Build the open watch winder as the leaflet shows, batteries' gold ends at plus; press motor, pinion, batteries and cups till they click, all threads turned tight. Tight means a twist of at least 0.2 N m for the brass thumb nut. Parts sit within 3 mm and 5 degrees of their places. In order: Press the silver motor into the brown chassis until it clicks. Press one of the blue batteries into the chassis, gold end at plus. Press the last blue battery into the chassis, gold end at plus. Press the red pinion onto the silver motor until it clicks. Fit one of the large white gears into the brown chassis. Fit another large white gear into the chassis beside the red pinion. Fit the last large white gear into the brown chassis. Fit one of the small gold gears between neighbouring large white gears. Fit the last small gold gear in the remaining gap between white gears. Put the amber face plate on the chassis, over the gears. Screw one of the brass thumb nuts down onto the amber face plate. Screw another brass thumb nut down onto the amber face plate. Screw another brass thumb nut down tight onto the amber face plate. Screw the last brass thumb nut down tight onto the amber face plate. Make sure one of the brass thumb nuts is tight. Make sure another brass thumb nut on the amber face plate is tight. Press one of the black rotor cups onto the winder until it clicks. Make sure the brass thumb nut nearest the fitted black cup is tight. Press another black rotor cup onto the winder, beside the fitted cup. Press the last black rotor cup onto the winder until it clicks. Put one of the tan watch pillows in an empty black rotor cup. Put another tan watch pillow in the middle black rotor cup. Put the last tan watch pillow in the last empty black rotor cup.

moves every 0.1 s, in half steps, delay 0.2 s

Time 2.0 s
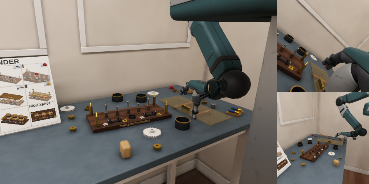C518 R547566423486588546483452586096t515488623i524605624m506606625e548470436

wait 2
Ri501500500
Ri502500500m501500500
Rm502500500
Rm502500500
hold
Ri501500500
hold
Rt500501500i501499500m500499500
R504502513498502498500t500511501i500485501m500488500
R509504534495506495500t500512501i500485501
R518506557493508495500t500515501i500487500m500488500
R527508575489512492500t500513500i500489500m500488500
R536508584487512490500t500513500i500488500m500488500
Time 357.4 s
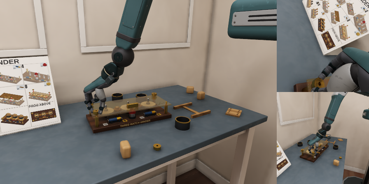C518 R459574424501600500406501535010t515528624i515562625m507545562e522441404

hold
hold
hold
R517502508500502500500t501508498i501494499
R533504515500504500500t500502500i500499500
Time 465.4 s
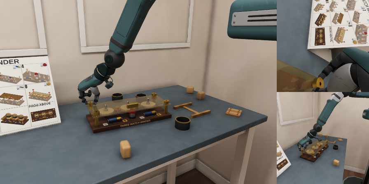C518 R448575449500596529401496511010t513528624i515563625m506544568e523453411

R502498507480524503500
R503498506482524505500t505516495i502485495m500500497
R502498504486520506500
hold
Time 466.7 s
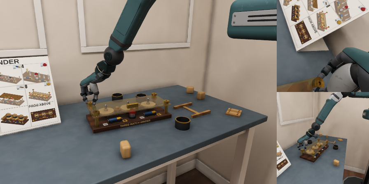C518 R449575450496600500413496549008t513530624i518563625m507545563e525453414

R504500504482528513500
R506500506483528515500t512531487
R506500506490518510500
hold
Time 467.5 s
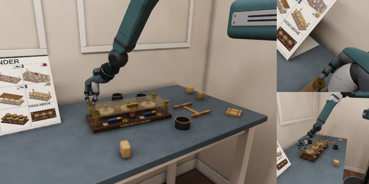C518 R448575450482597487429496570007t509531623i515562625m507545563e525453415

Rt499499500i500501500
Rt500497500i500503500
R503500503t500495500i500505500
Rt504493501i500506500m500500502
Rt505495501i500505500m500500506
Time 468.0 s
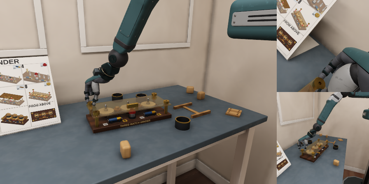C518 R449575450482597487429496570011t508528623i515565625m507545563e525453415

Rt506497501i500502500m500500507
Rt506499501m500500506
R499500499t503500500m500499505
Rt501501500m500499504
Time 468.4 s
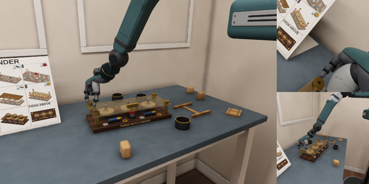C518 R449575450482597487429496570019t514523624i515571625m507544569e525453415

Rt499501500
hold
hold
R501500501
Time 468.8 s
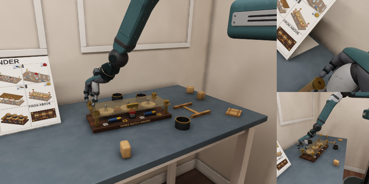C518 R449575450482597487429496570018t515524625i515570625m507543574e525453415

hold
R501500501
R501500501
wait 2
R500500500508490497500
R499500499517478494500t499500499
R498500496521472490500
R498502496522472491500
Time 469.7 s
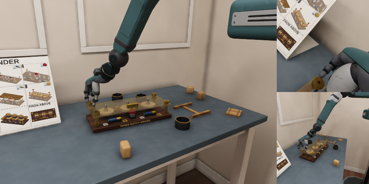C518 R449575450484598490425495566018t515524625i515570625m507543574e525453415

R498500496521472492500
R498500496521474492500
R498502496521474492500t500499501
R498502496522472491500
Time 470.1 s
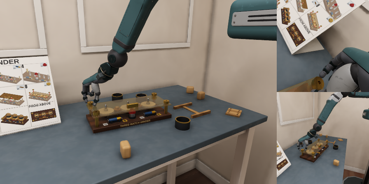C518 R449575450491600503413491548017t515524624i515570625m507543574e525453414

R498504496522472491500
R500504497522474494500
R501506496522474494500
R501506496522474491500t498498501
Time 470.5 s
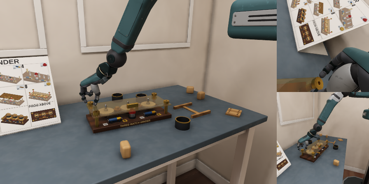C518 R448574450495598518405490528017t516525624i515570625m507543574e524452413

R501506496522474491500
R501506496524474492500
R501506496524474492500t499498500
R501506496521476492500t500498500
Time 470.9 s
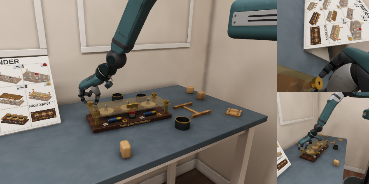C518 R449575449496594534401493507017t514524625i515570625m507543574e523452411

R500504497513486495500
hold
Rt501499500
hold
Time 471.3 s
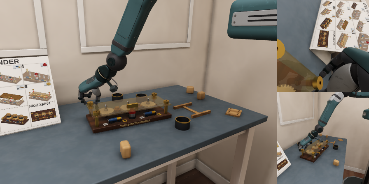C518 R449575449494589545400497493018t514523625i515570625m507543574e523453411

Rt501506500i500495500
hold
R499502499t501506500i500495500
Rt501506500i500495500
Rt502506500i499500500
